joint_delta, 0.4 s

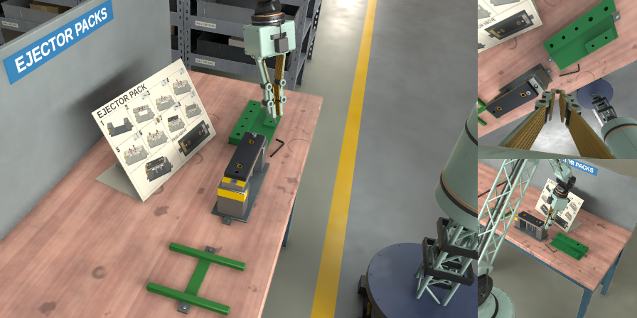R joints 86 41 103 14 49 34, 143 -701 180, 17 22 -96, -77 64 1, 11. Torso joints 234. Camera 1184 -546 821, -76 -18 -63, -28 96 6

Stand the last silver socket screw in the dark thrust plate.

R388463524400406704489
